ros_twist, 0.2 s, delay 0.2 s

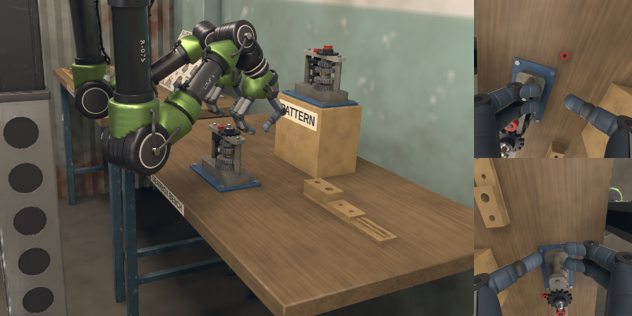R 410 -99 178, 0 0 -100, -100 0 0, 26, tips 0 -22 129, 12 21 130, -12 21 130. L 460 186 149, -2 0 -100, 98 20 -2, 28, tips 0 23 129, 12 -22 131, -12 -22 131. Base. Camera -190 -1169 529, 43 84 -32, 90 -44 3

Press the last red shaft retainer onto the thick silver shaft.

right_twist: {linear: {x: 0.000, y: 0.002, z: 0.000}, angular: {x: 0.00, y: 0.00, z: 0.00}}
right_gripper: {position: 0.027}
right_thumb: {thumb_x: 0.000, thumb_y: 0.000, thumb_z: 0.000}
right_index: {index_x: 0.000, index_y: 0.000, index_z: 0.000}
right_middle: {middle_x: 0.000, middle_y: 0.000, middle_z: 0.000}
left_twist: {linear: {x: 0.011, y: 0.034, z: -0.189}, angular: {x: 0.00, y: -0.01, z: 0.06}}
left_gripper: {position: 0.027}
left_thumb: {thumb_x: 0.000, thumb_y: 0.000, thumb_z: 0.000}
left_index: {index_x: 0.000, index_y: 0.000, index_z: 0.000}
left_middle: {middle_x: 0.000, middle_y: -0.001, middle_z: -0.006}
cmd_vel: {linear: {x: 0.000, y: 0.000}, angular: {z: 0.00}}
